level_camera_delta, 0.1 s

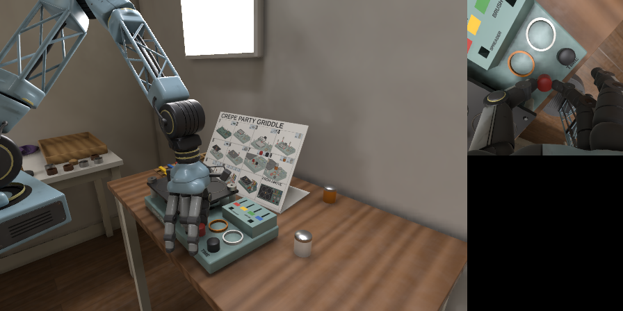R -105 407 604, 7 100 -6, -30 -3 -95, 25, tips 0 -26 175, 30 95 176, 0 22 177, -30 94 176. Base. Camera 484, -1 34 94, 100 3 0

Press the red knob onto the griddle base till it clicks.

R500503500500500500485t500519493i500501500m500474489r500501500 B500500500
